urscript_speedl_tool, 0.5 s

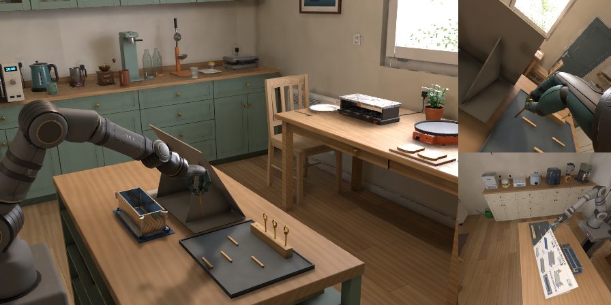R -110 550 1315, 9 96 27, 87 -21 45, 1, tips 12 30 104, 17 43 105, 3 45 105. Base. Camera 716, -1 31 95, 100 4 0

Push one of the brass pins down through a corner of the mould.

speedl(in_tool([0.233, -0.075, 0.002, 0.08, 0.02, 0.02]), a=5)
rq_move(255)
set_thumb([0.000, 0.000, 0.000])
set_index([0.000, 0.000, 0.000])
set_middle([0.000, 0.000, 0.000])
set_base([0.000, 0.000, 0.000])
